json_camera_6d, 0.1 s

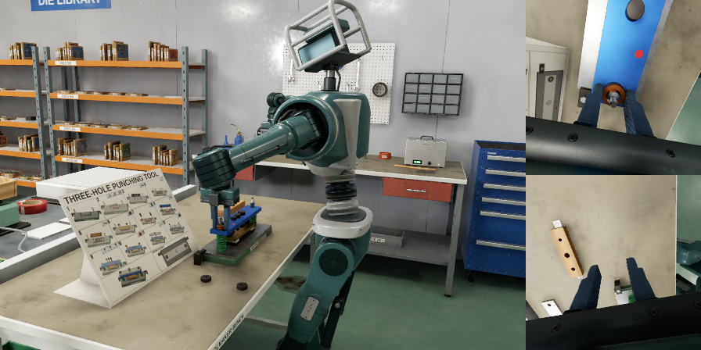R 49 -98 1859, -3 98 21, 94 10 -34, 36. L -130 152 1397, 1 96 30, 94 10 -34, 28. Base. Camera 561, 2 -98 -21
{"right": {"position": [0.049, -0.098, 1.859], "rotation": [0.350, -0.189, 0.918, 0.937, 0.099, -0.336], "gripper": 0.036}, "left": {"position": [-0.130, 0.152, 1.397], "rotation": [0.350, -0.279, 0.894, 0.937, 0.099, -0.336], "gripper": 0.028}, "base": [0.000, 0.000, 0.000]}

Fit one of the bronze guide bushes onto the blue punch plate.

{"right": {"position": [0.048, -0.098, 1.859], "rotation": [0.350, -0.189, 0.918, 0.937, 0.098, -0.337], "gripper": 0.036}, "left": {"position": [-0.130, 0.153, 1.398], "rotation": [0.351, -0.279, 0.894, 0.936, 0.100, -0.336], "gripper": 0.039}, "base": [0.000, 0.000, 0.000]}
